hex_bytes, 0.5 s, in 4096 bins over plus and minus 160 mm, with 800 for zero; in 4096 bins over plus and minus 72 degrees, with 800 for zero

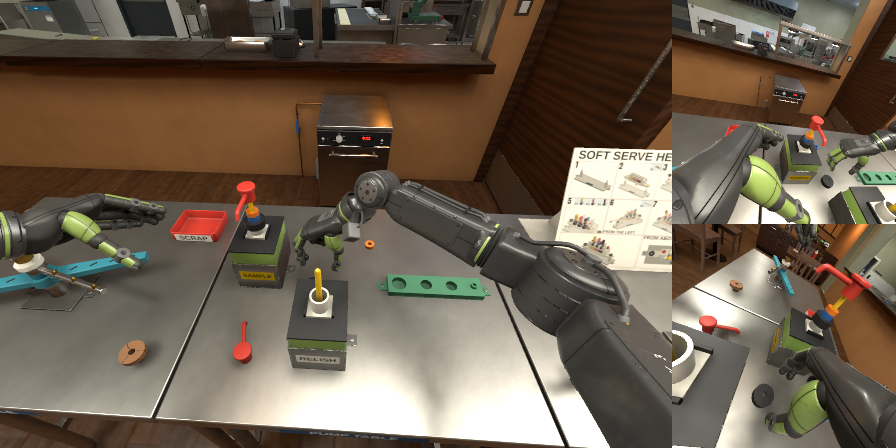R -36 486 401, -3 99 -11, -95 1 31, 57, tips 15 11 124, 24 83 125, 6 83 125, -10 40 66, -21 39 59. L -302 321 320, 76 64 11, 15 0 -99, 96, tips 15 12 123, 21 -106 124, 4 -106 125, -13 -107 122, -28 -104 102. Base. Head 11 43. Camera 1436, 0 68 73, 100 0 0

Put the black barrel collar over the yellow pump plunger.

8168A79C380D769737660800800800800800800800800800800800800800800800800800800800800800000800800800800800800800800800800800800800800800800800800800800
